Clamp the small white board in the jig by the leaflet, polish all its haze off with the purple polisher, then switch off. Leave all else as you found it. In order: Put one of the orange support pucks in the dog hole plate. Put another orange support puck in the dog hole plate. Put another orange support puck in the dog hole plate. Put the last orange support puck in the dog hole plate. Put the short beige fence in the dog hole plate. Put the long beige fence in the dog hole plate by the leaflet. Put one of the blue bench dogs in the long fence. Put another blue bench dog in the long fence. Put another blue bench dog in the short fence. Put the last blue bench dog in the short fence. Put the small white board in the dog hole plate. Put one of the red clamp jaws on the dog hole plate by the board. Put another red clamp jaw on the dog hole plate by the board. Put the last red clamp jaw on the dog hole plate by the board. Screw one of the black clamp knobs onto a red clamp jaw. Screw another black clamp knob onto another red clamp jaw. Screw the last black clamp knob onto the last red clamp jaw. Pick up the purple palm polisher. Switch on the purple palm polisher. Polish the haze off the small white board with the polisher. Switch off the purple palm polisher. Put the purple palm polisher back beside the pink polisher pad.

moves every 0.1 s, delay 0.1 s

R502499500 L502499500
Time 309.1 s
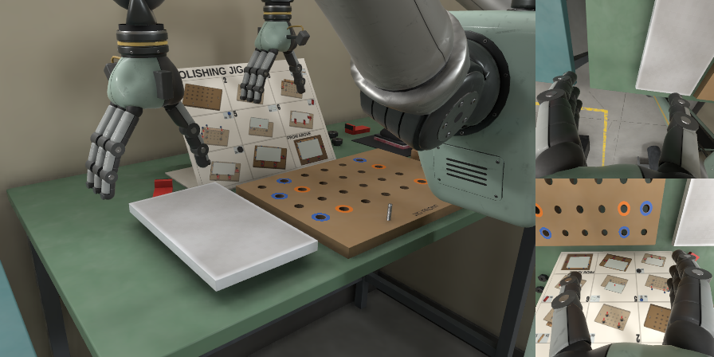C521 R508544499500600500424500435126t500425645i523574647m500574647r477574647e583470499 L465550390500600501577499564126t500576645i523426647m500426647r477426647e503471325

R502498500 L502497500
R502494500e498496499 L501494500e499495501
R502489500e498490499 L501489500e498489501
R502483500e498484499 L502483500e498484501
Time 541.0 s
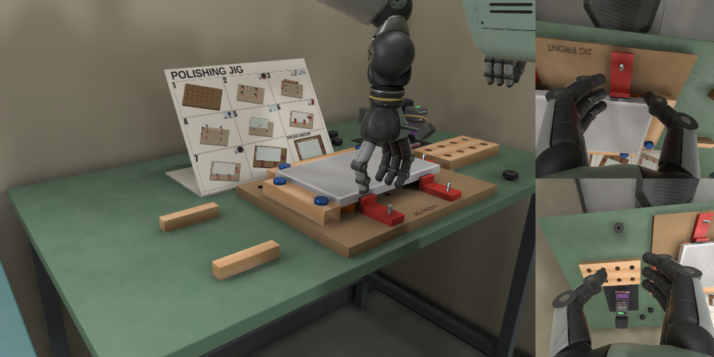C521 R647548515500600499420499441048t500466645i523532646m500532647r477532647e714454499 L550569448500600502421501439053t500537645i523465646m500465646r477465646e483466441

R513556491e507533499 L461453509
R514554492501499500500t500498501e507533498 L462452509
R513546494e505527497 L461454508499500500500e482464451
R510538494e503521497 L460455507e488463451
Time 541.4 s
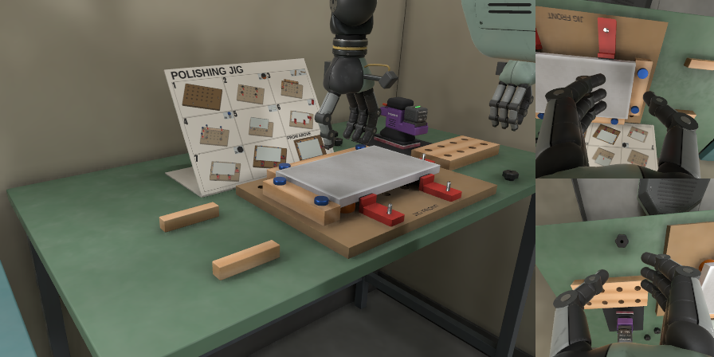C521 R652569512500600499420500440047t500467645i523532646m500531647r477532646e717467498 L535551452500600502420501439053t500537645i523465646m500465646r477465646e472449420

R507529496e502516498 L456458502e490470447
R505521497e501510499 L452462495e493477445
R503512497 L451468487499500500500e493491446
R501505498 L451474482e494499448
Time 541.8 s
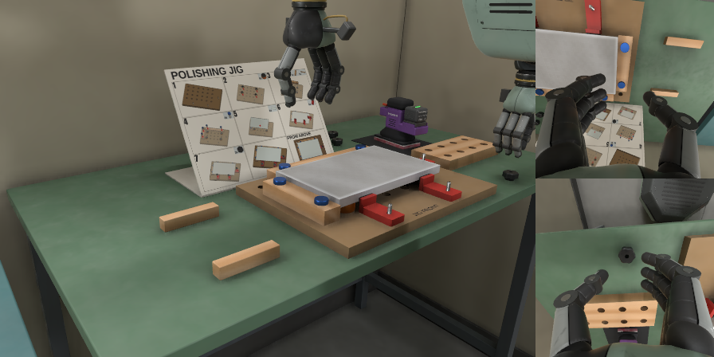C521 R656582510500600500420500440048t500466645i523532646m500532647r477532647e718472498 L513531451501600502420501440053t500537645i523465646m500465646r477465646e468439395

L457482481e498500457
L463486484e500502467
L472489487
L480492490499500501500
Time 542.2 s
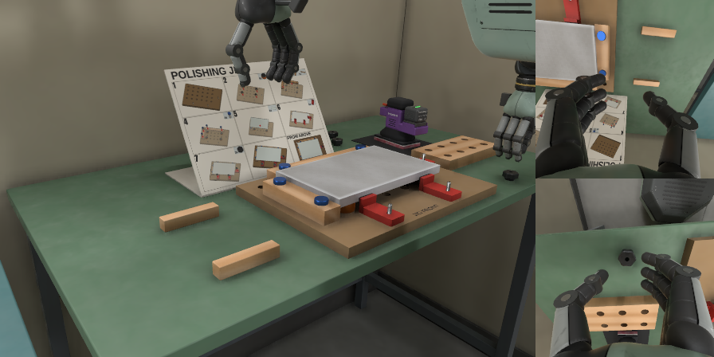C521 R656582510500600500420500440048t500466645i523532646m500532647r477532647e718472498 L498525445501600501420502440053t500537645i523465646m500465646r477465646e467441378

L489495494
L495497497
hold
hold
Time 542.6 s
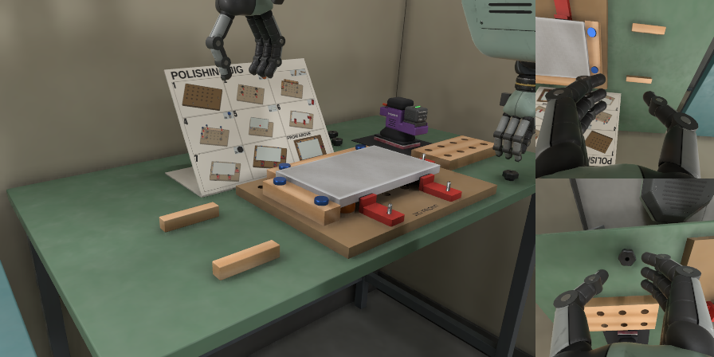C521 R656582511500600500420500440048t500466645i523532646m500532647r477532647e718472498 L493523443500600501420501440053t500537645i523465646m500465646r477465646e467443375

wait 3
L501500499
hold
hold
R500508498500488500500 L501499499
R500515497500477500500
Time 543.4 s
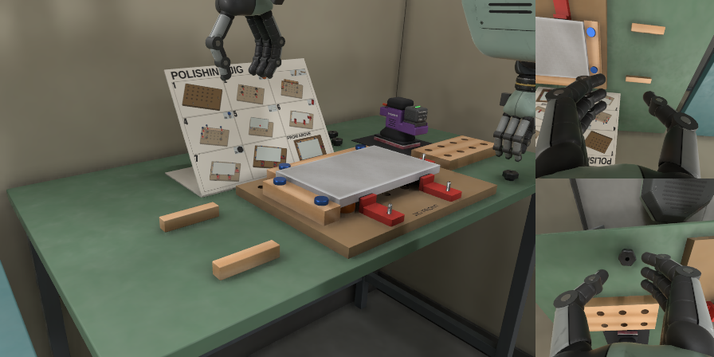C521 R655582511500600500421500438048t500466645i523532646m500532647r477532647e717472498 L493524443500600500420500440053t500537645i523465646m500465646r477465646e467442376

R500515497500477500500e497508503
R500512497501482500500
R500513497501487500500
R500513498500493500500
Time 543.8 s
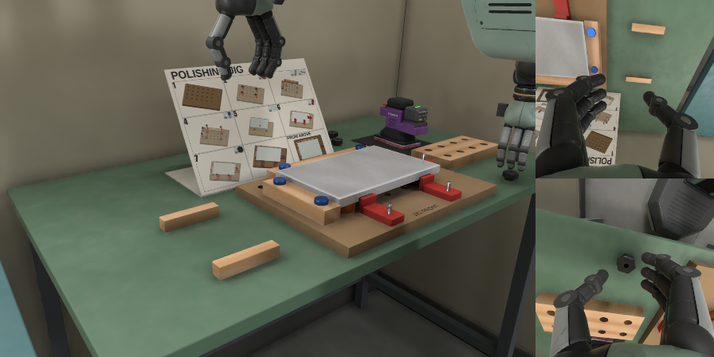C521 R655589509500600500444500417048t500466645i523532646m500532647r477532647e716475499 L493524443500600500420500440053t500537645i523465646m500465646r477465646e467442376

R500514499500497500500
R500514499
R501511500
R501508499
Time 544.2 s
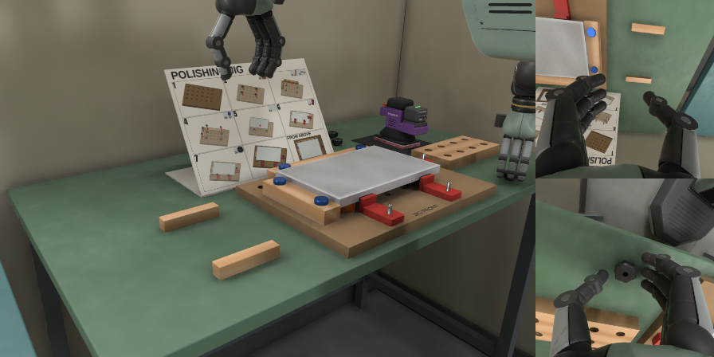C521 R655595509500600500448500414048t500466645i523532646m500532647r477532647e713477501 L493524443500600501420500440053t500537645i523465646m500465646r477465646e467442376

R500504499
hold
hold
hold
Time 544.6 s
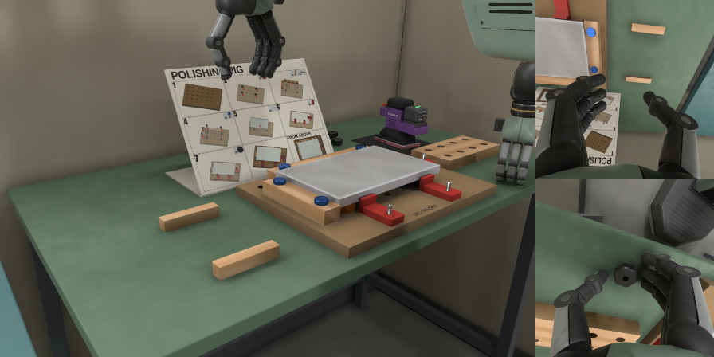C521 R655596509500600500448500414047t500466645i523532646m500531646r477531646e713477501 L493524443500600501420500440053t500537645i523465646m500465646r477465646e467442376

R500500499m500502501
R500498499t500502500i500499500m500499500r500499500
Rt500505500i500495500m500495500r500495500
Rt500508500i500492500m500491500r500492500
R501499499t500511500i500489500m500489500r500489500
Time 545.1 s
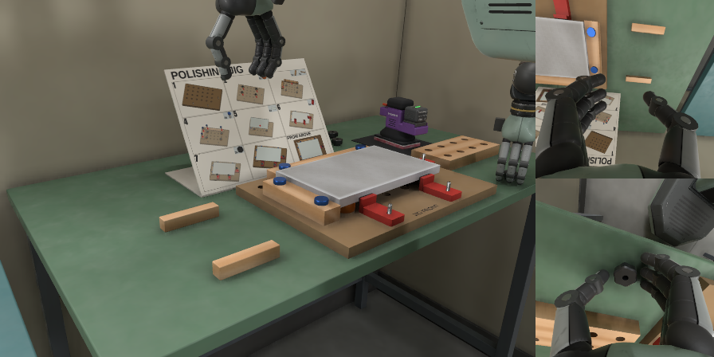C521 R655596509500600500448500414037t500471645i523527646m500526647r477526646e713477501 L493524443500600500420500440053t500537645i523465646m500465646r477465646e467442376

Rt500506500i500496500m500497500r500496500
Rt500504499m500498500r500498500
Rt500501500i500499500m500499500r500499500
Rt500504500i500496500m500495500r500495500
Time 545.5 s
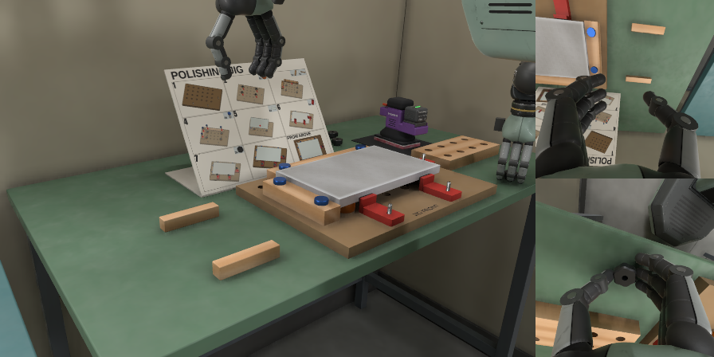C521 R655596509500600500448500415029t500476645i523523646m500523647r477522646e713477501 L493524443500600501420500440053t500537645i523465646m500465646r477465646e467442376

Rt500504500
Rt500499500i500496500m500499500
Rt500503499i500500499m500498499r500500499
Rt500507497i500499499m500495498r500499499
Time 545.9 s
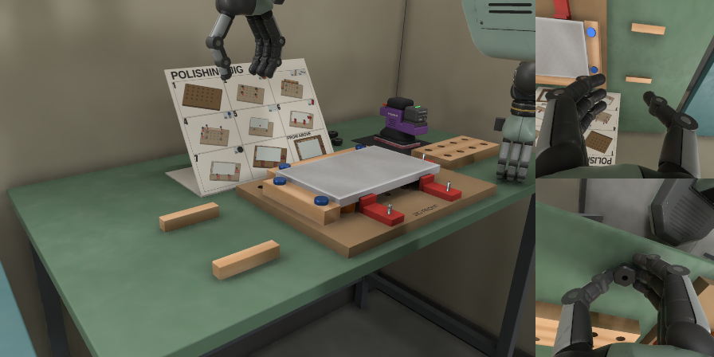C521 R655596509500600500448500415028t500477645i523519646m500522647r477518646e713477501 L493524443500600501420500440053t500537645i523465646m500465646r477465646e467442376

Rt500512496i500497499m500493498r500497499
R500498499500498500500
R500488499500491500500i500497499m500491497r500497499
R499478499500481500500i500497500m500489497r500497500
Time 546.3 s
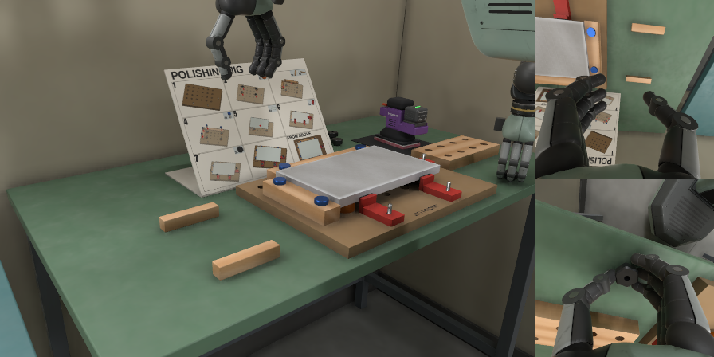C521 R655594509500600500453500412025t500481644i523517645m500524647r477516645e714477501 L493524443500600500420500440053t500537645i523465646m500465646r477465646e467442376

R493480500500470500500m500487497
R486487501500461500500r500498500
R481492502500457500500t500508498e484496515
R479494503500456500500e480496517
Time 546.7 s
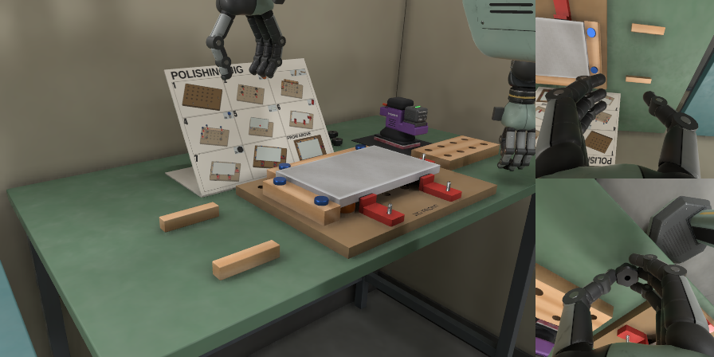C521 R649588510499600500513500401025t500481644i523515645m500524648r477514645e712475503 L494524443500600500420500440053t500537645i523465646m500465646r477465646e467442376

R479494503500456499500e478496518
R480494502500457499500i500499500m500486496r500499500e479495517
R480494502500456500500
R479494502500456500500
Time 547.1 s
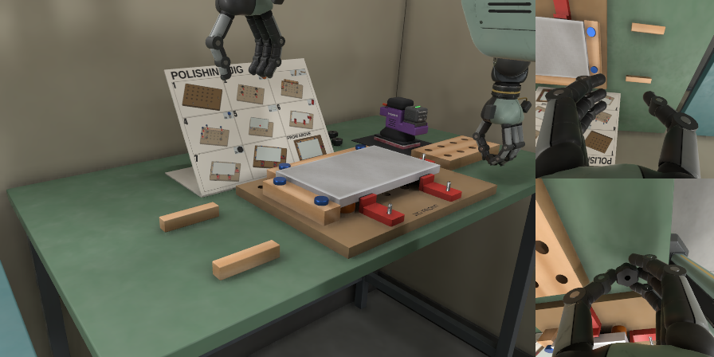C521 R641586512500600499565499424025t500481644i523514645m500524648r477513645e703473510 L493524443500600500420500440053t500537645i523465646m500465646r477465646e467442376

R479493502501456500500
R480494502500457500500
R480494502500457500500e479494512
R480494502500457500500e478492512
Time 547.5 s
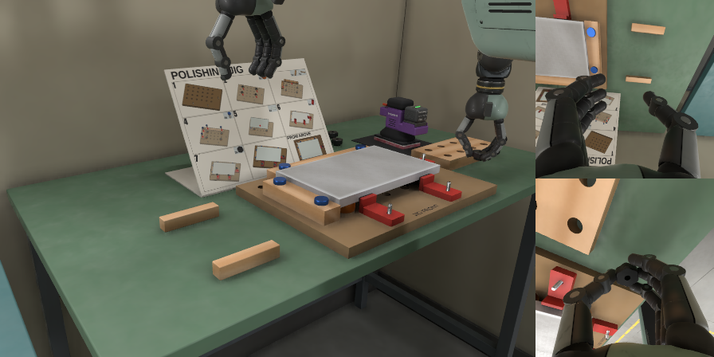C521 R632583513500600500598500479025t500481644i523514645m500523648r477513645e694471515 L493524443500600501420500440053t500537645i523465646m500465646r477465646e467442376

R480494502500456500500e477492511
R479494502500456500500e476493511
R480494502500457500500e477493509
R480493502500457500500e477491508
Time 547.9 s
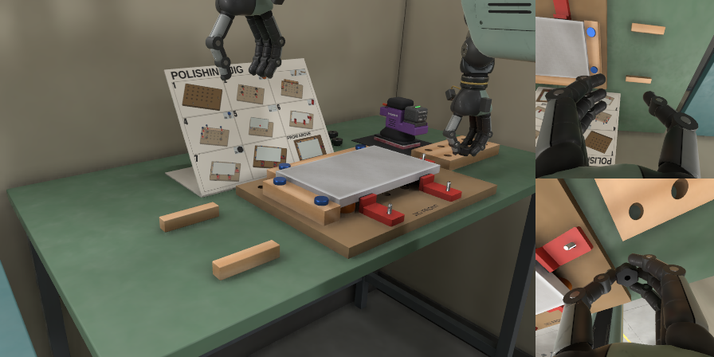C521 R622581514500600499586500551025t500481644i523514645m500523648r477513645e684468519 L493524443500600501420500440053t500537645i523465646m500465646r477465646e467442376

R481494503500458500500
R482495502500461500500t500507498
R485495501500467500500
R488495501500474501500
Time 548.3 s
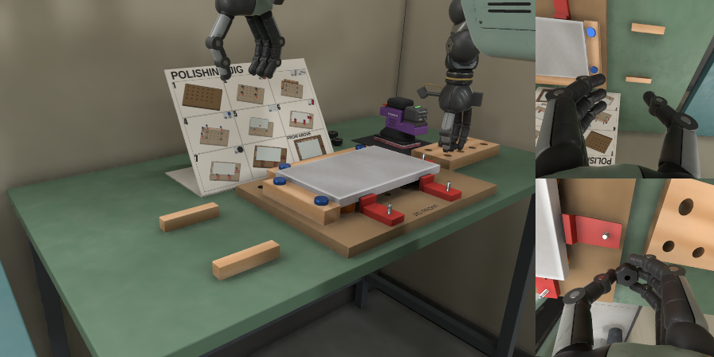C521 R614579516501600500547500588025t500481644i523514645m500523648r477513645e675465522 L493524443500600500420500440053t500537645i523465646m500465646r477465646e467442376

R492497500500482501500
R495498500500487500500
R498499500500492500500
R500499500
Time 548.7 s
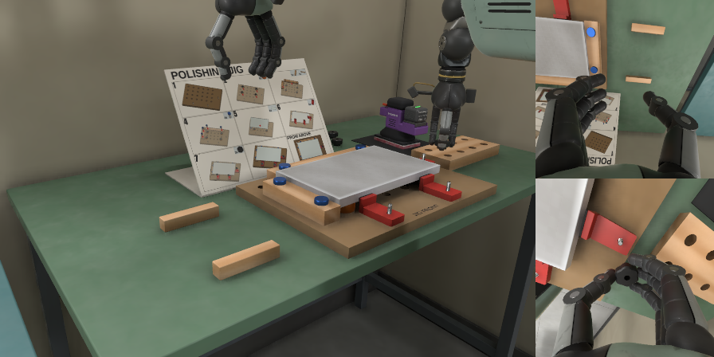C521 R612578516500600499531501595025t500480644i523514645m500523648r477513645e672464522 L493524443500600501420500440053t500537645i523465646m500465646r477465646e467442376

hold
hold
R500499499t500507499
R497500500
R495501500
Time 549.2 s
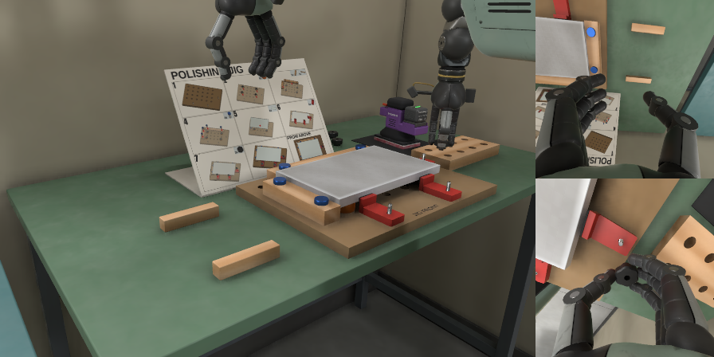C521 R611578516500600499532501595025t500480645i523514645m500523648r477513645e672464523 L493524443500600501420500440053t500537645i523465646m500465646r477465646e467442376

R495501500t500506498i500501500m500489496r500501500
R496500500t500504498i500502500m500490497r500502500
R496500499t500503499i500503501m500491498r500503501
R496500499t500503499m500492498
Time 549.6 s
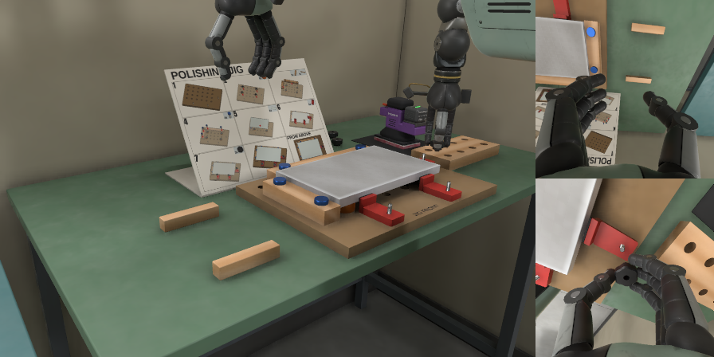C521 R609579516500600499532501595026t500479645i523515645m500523647r477514645e669464523 L493524443500600501420500440053t500537645i523465646m500465646r477465646e467442376

R496500500t500506498i500501500m500490497r500501500
R496501501t500508498i500499500m500489497r500499500
R496501500
R495500500500499500500i500498500
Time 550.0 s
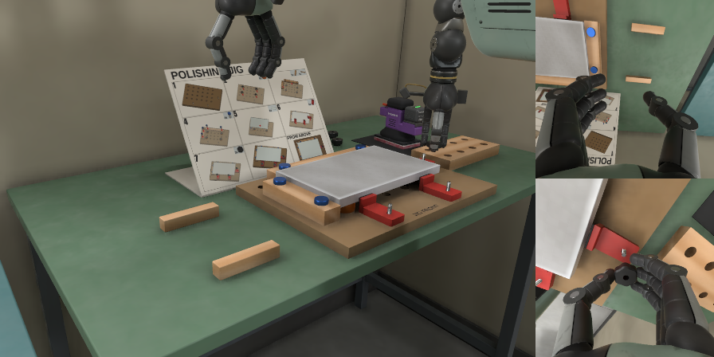C521 R606579517500600499532501595025t500479645i523516646m500522647r477515646e667465523 L493524443500600501420500440053t500537645i523465646m500465646r477465646e467442376

R495500500m500490497
R496500500t500506498i500500499
R496500500t500504498i500501500m500491497r500501500
R496500500t500503499i500502500m500492498
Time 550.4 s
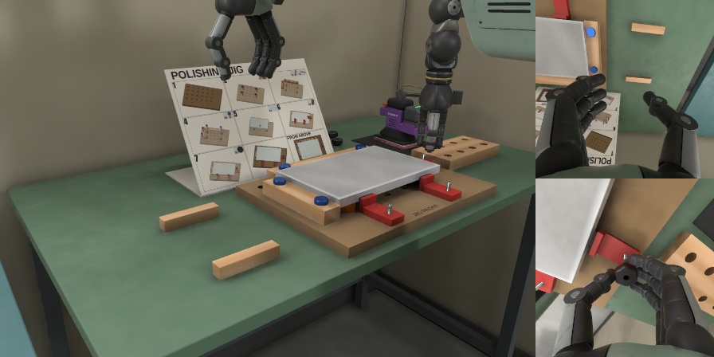C521 R604580517500600499531501595025t500479645i523515645m500523648r477514646e665465524 L493524443500600501420500440053t500537645i523465646m500465646r477465646e467442376

R496501500i500502501r500502500
R495501500t500506498i500501500m500490497r500501500
R495500500t500509498i500499500m500489497r500498500
R497501500t500509497e490498500
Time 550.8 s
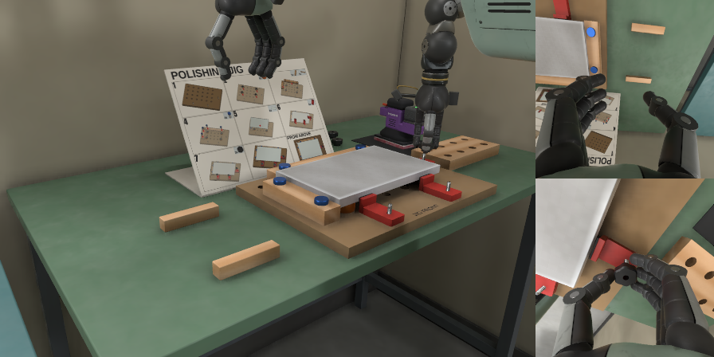C521 R602580517500600499531501595026t500479645i523516646m500522647r477516646e662466524 L493524443500600501420500440053t500537645i523465646m500465646r477465646e467442376

R500503499t500510497i500498500e492499500
R502504499500500500500t500508497e496503500
R503504499t500506498m500490497e498504500
R502504499t500505498i500501500m500491497r500501500e498505500
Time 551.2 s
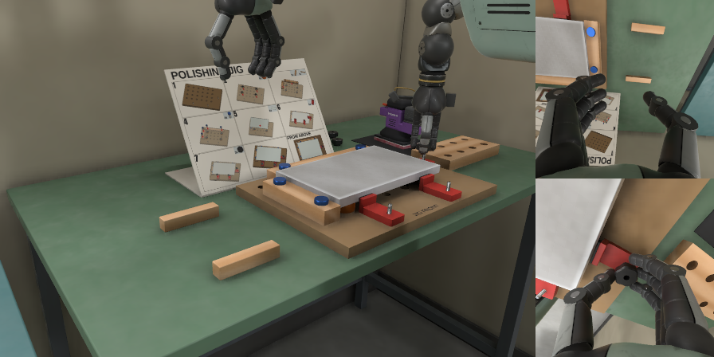C521 R602582517501600499531500595025t500480645i523514646m500523648r477513646e661466524 L493524443500600501420500440053t500537645i523465646m500465646r477465646e467442376

R501503499t500503499i500502500r500502500
R501504499m500492498
R501499499t500504499
Rt500508498i500499500m500489498r500499500
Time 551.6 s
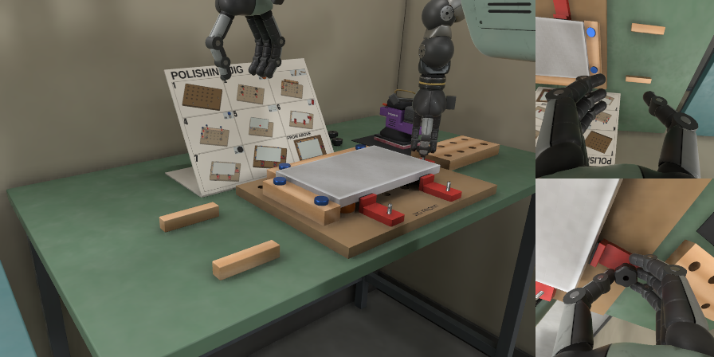C521 R601583517500600499531500595026t500479645i523516646m500522647r477515646e661466524 L493524443500600501420500440053t500537645i523465646m500465646r477465646e467442376

Rm500489497
hold
hold
hold
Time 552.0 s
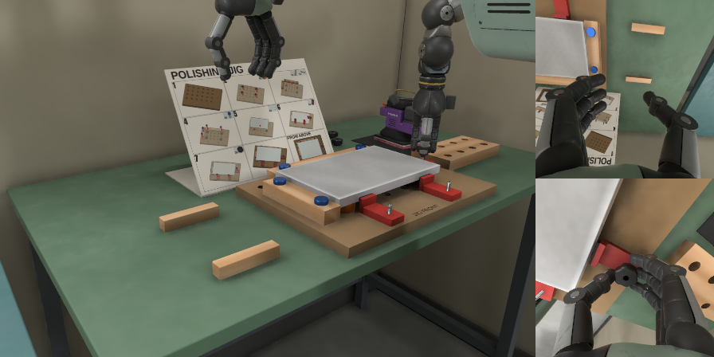C521 R601582517500600499531501595025t500479645i523515646m500522648r477514646e661466524 L493524443500600501420500440053t500537645i523465646m500465646r477465646e467442376

Rm500490497
R502500501t500506498m500491497r500501500
Rt500505498i500501500
R501501501500501500500
Rt500504499m500491498r500501500
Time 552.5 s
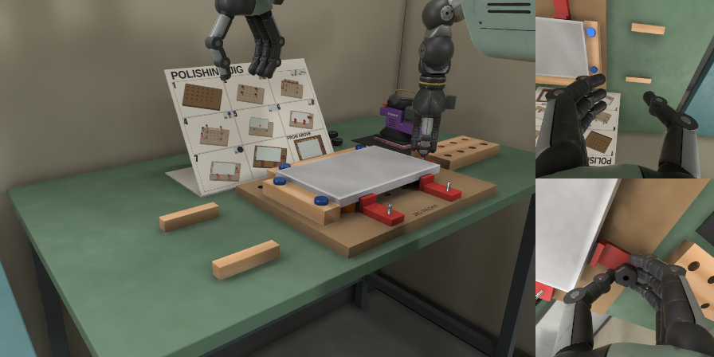C521 R602583518500600499531501595026t500479645i523515646m500522647r477514646e661466524 L493524443500600501420500440053t500537645i523465646m500465646r477465646e467442376

R500500499t500506498m500490497r500499500
R499500499t500510497i500498499m500489497r500498499
Rm500488496
R500500498t500511497
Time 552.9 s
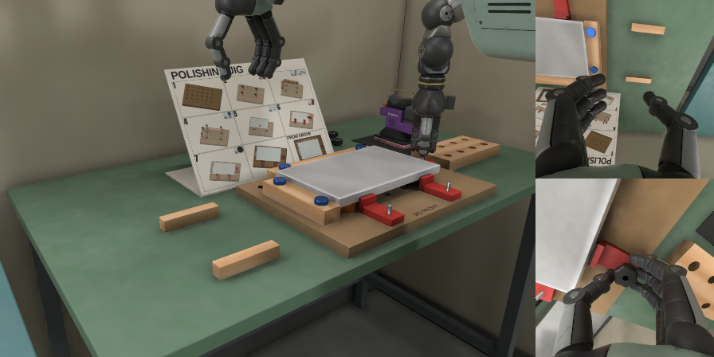C521 R601583518501600499532500595025t500479645i523515645m500522647r477514645e660466524 L493524443500600501420500440053t500537645i523465646m500465646r477465646e467442376

R502500497t500510497
Rt500509497
R503501498t500507497m500488497
R504501499t500507498
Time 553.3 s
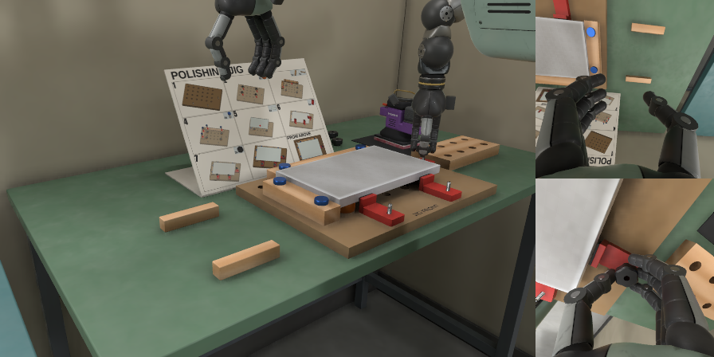C521 R601583517500600499532500595025t500481645i523514645m500523647r477513645e661467524 L493524443500600501420500440053t500537645i523465646m500465646r477465646e467442376

R504500499t500506498
R503500500t500507498m500487496
R503501501m500486496
R502500501
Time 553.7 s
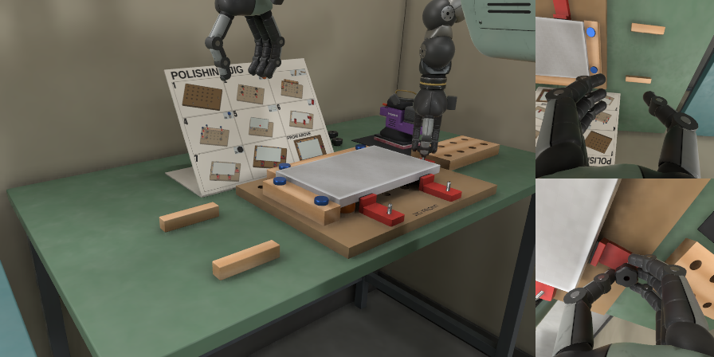C521 R602583517500600499532500595025t500480645i523514645m500523647r477513645e661467524 L493524443500600501420500440053t500537645i523465646m500465646r477465646e467442376

R501500501
R500501502
R500500500
R500500498
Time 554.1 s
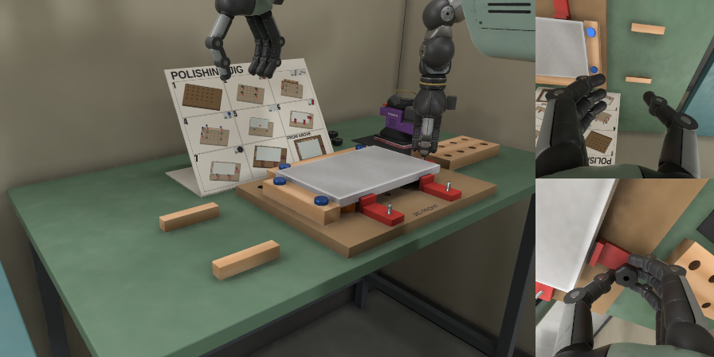C521 R602583518501600499532500595025t500480645i523514645m500523647r477513645e661467524 L493524443500600501420500440053t500537645i523465646m500465646r477465646e467442376

Rm500488497
R500499498
hold
hold
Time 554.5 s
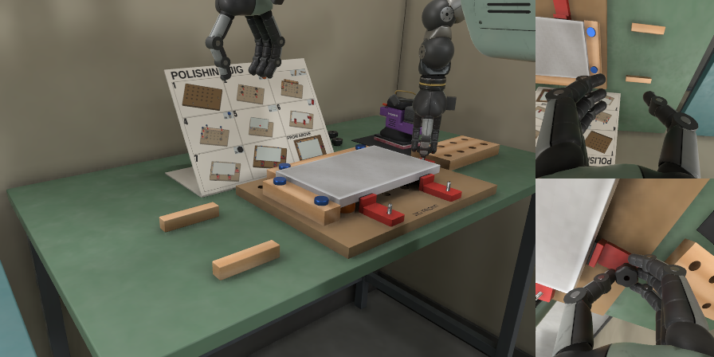C521 R602583517501600499532500595025t500481645i523514645m500524648r477513645e661467524 L493524443500600500420500440053t500537645i523465646m500465646r477465646e467442376

Rt500505499i500501501m500488497r500501501
R500501499
R500503499t500504499m500489497
R501504499
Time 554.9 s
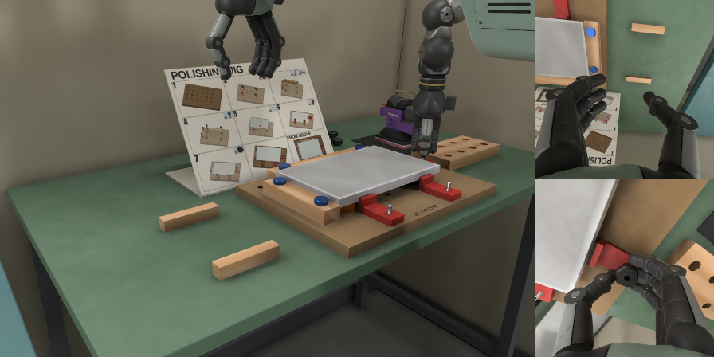C521 R602583517501600499532500595026t500481645i523515646m500524648r477514646e661467524 L493524443500600501420500440053t500537645i523465646m500465646r477465646e467442376

R501504499t500503499i500501500m500490497r500501500
R500504499t500502499i500502500m500491498r500502500
R500504498500499500500
R500503498t500502499m500492498
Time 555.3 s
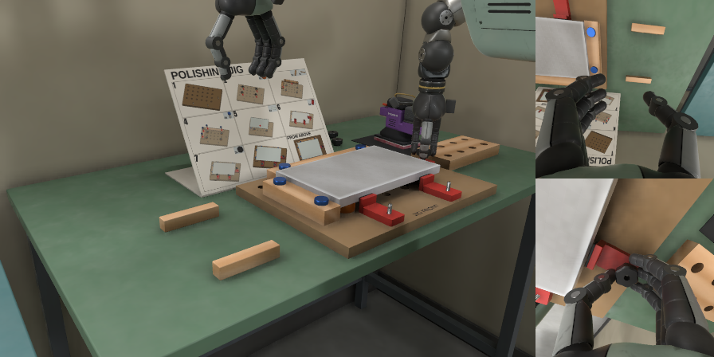C521 R602586517501600499531500595026t500480645i523516646m500524648r477515646e660468524 L493524443500600501420500440053t500537645i523465646m500465646r477465646e467442376

R500503498t500504499i500499500m500489497r500499500
R500504498t500506498m500487496
R500503498t500507497i500497499m500486496r500497499
R501499499m500488497
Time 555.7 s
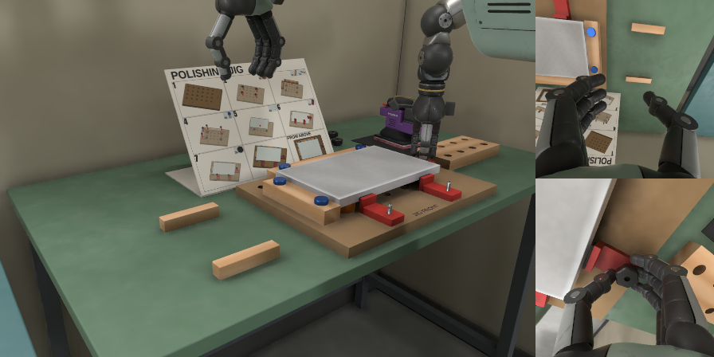C521 R602587518501600500531500595025t500481645i523516646m500524647r477515646e660469524 L493524443500600501420500440053t500537645i523465646m500465646r477465646e467442376

R500498499t500506498
hold
hold
hold
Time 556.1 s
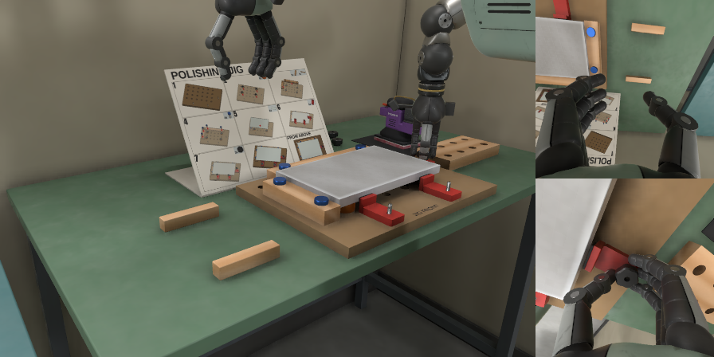C521 R602586518501600500531500595025t500481645i523514645m500524647r477513645e660469524 L493524443500600501420500440053t500537645i523465646m500465646r477465646e467442376

hold
R502496498500500501500t500505499m500491498
R503494499t500501500m500497500
R503495502500500501500t500499500i500501500m500500499r500501500
R503497504
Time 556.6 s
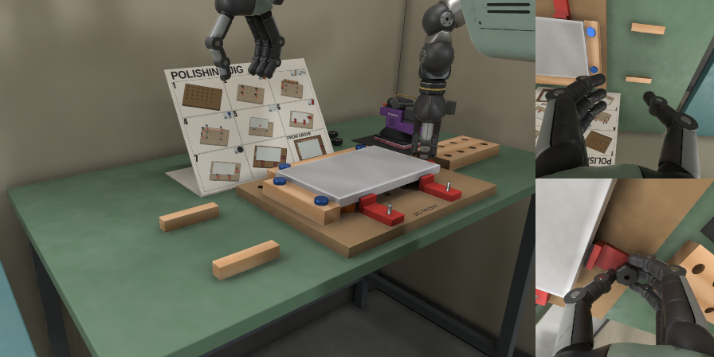C521 R602585518500600499531501595027t500479645i523514645m500524648r477513645e662468524 L493524443500600501420500440053t500537645i523465646m500465646r477465646e467442376

R504498505t500500499i500502500m500501499r500502500
R504499506t500500499i500502500m500502500r500502500
R504499508t500499499i500504500m500505500r500504500
R505499510t500497499i500509501m500507500r500510501
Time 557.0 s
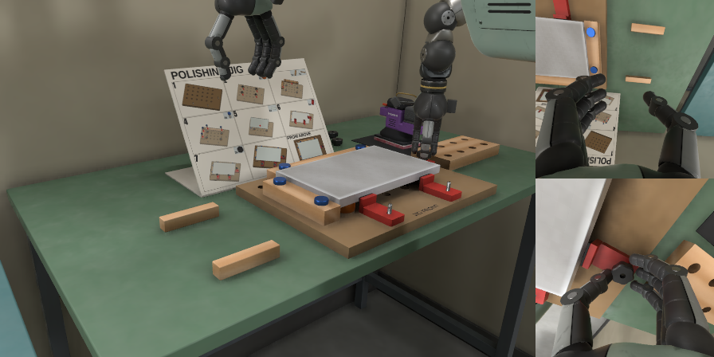C521 R603585520499600499531501595038t500471646i523517645m500526647r477516645e663468524 L493524443500600501420501440053t500537645i523465646m500465646r477465646e467442376

R505499512t500495498i500513501m500509500r500514501
R504499512t500493498i500515501m500510500r500516501
R498499513t500493498i500515501m500510500r500515501
R492499513t500493498i500514501m500511500r500514501
